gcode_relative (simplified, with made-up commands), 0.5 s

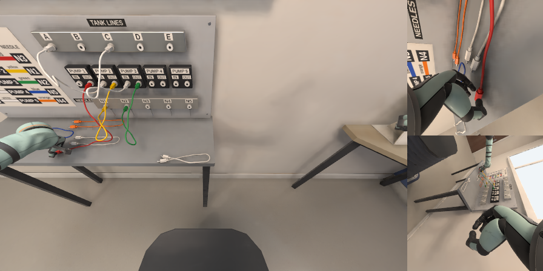R 339 -442 1152, 45 -12 -88, 26 97 0, 0, tips 15 30 91, 16 48 92, 5 36 63. L 464 643 870, -28 53 -80, -95 -25 16, 12, tips 14 -22 90, 14 -57 92, 5 -37 63. Base. Head 0 43. Camera 136 0 1371, 65 0 -76, 0 -100 0

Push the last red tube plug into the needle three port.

T1 G91 G1 X-0.2 Y-0.3 Z-0.1 A0.0 B0.0 C0.0 S0.5
T2 G91 G1 X0.1 Y-0.2 Z-7.9 A0.0 B0.0 C0.0 S11.6
T2 M100 (thumb) 0.0 -1.6 0.0
T2 M100 (index) 0.3 1.3 -0.2
